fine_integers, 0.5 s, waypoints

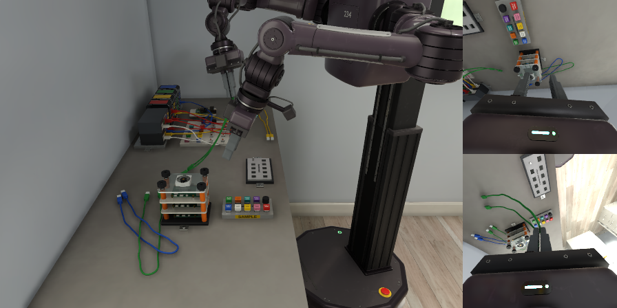R 486 9 289, -8 40 -91, -87 42 26, 3. L 555 295 248, 34 -17 -93, 47 88 0, 40. Base. Camera 712 1038 640, -18 -86 -47, -97 22 -3
48645,865,28865,-15017,25281,5989,269,55538,29455,24844,6723,26789,-1250,4021,0,0,0

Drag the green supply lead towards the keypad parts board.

42589,-5906,35034,-21304,20807,5763,0,55515,29460,24828,6722,26794,-1232,4021,3,5,-2
